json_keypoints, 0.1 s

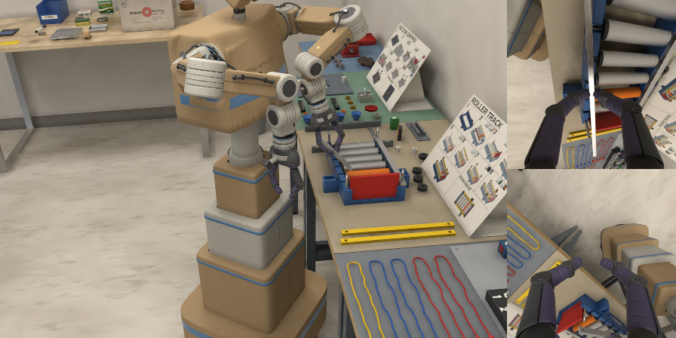R 342 -328 185, 0 0 -100, -98 18 0, 27, tips 0 -22 146, 0 21 147. L 314 65 119, 31 4 -95, 70 67 25, 2, tips 0 10 146, 0 -8 146. Base. Camera 949 -1432 995, -47 73 -50, 86 51 -5
{"right": {"points": [341.8, -328.2, 305.2, 365.1, -332.3, 185.2, 318.7, -323.7, 185.2], "thumb": [0.0, -22.3, 145.8], "index": [0.0, 21.5, 146.7]}, "left": {"points": [276.4, 59.9, 232.7, 321.1, 71.7, 121.4, 306.0, 57.3, 115.9], "thumb": [0.0, 10.0, 146.0], "index": [0.0, -8.2, 146.4]}, "base": [0.0, 0.0, 0.000]}

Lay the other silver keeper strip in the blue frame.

{"right": {"points": [341.7, -328.5, 305.2, 364.8, -332.5, 185.2, 318.4, -323.9, 185.2], "thumb": [0.0, -22.5, 146.2]}, "left": {"points": [284.0, 59.3, 244.5, 323.5, 75.1, 131.9, 308.7, 62.7, 126.7], "thumb": [0.0, -11.1, 134.6], "index": [0.0, 25.7, 124.5]}, "base": [-0.1, 0.1, 0.000]}
